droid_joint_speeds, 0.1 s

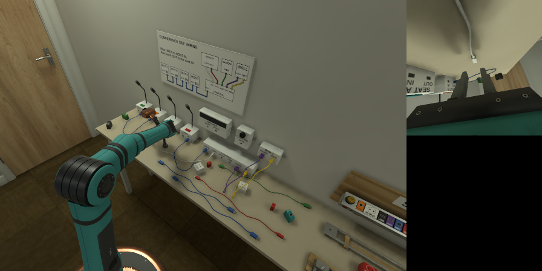R joints -32 9 108 55 52 -94, 597 510 57, -6 73 -68, -100 -9 0, 29. Base. Camera 180 -367 880, 53 54 -65, 74 -67 5

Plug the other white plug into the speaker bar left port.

[-0.03, 0.02, 0.01, 0.02, -0.04, -0.02, 0.74, 0.000, 0.000, 0.00]
